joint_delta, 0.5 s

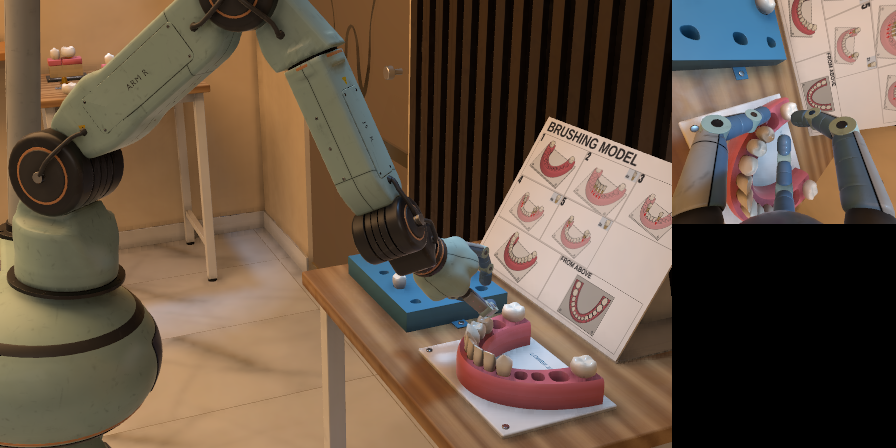R joints 39 37 111 -83 -49 95, 521 -222 106, 73 31 -61, 62 -68 39, 30, tips 0 -26 146, 16 9 144, -22 13 147. Torso joints 281. Base. Camera -81 -1207 658, 33 87 -36, 93 -36 -2

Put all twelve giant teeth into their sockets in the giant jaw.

R354403683809566348506t500500500i507504503m499500500 B500500500
